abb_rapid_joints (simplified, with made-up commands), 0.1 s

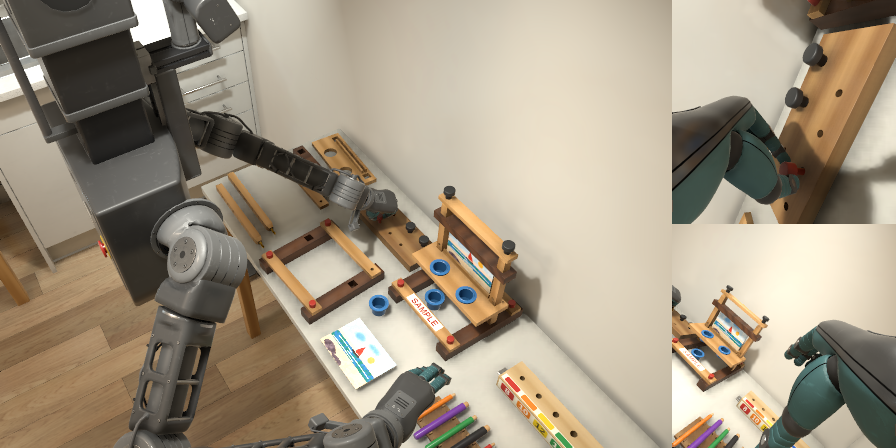R joints -50 26 81 120 111 -76 -50, 236 -562 372, 39 14 -91, 86 30 41, 96, tips 15 -12 123, 21 106 124, 4 106 125, -13 107 122. L joints 46 15 -76 72 5 -64 43, 605 63 53, 14 40 -91, -94 34 0, 5, tips 16 -32 124, 16 -60 125, 6 -44 69, -10 -40 61. Torso joints 558. Base. Camera -114 -946 1366, 34 59 -73, 85 -53 -3
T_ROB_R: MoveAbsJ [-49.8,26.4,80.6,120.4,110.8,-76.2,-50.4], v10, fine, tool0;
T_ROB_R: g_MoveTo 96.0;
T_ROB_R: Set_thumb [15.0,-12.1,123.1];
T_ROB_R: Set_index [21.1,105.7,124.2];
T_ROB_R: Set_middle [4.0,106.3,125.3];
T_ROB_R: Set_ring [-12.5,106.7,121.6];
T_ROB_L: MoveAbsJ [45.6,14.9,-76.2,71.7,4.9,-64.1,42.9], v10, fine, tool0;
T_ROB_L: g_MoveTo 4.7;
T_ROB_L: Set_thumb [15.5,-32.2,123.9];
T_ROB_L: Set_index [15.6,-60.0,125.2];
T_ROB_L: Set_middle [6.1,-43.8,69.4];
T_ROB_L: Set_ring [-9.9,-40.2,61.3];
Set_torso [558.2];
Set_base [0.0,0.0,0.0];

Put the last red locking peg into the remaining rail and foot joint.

T_ROB_R: Set_thumb [14.9,-12.0,123.1];
T_ROB_R: Set_ring [-12.6,106.7,121.6];
T_ROB_L: MoveAbsJ [46.6,15.9,-75.4,76.3,6.1,-68.5,42.4], v200, fine, tool0;
T_ROB_L: g_MoveTo 0.0;
T_ROB_L: Set_thumb [16.4,-42.9,121.0];
T_ROB_L: Set_index [17.6,-50.0,122.1];
T_ROB_L: Set_middle [6.1,-43.8,66.9];
T_ROB_L: Set_ring [-9.9,-40.2,59.3];
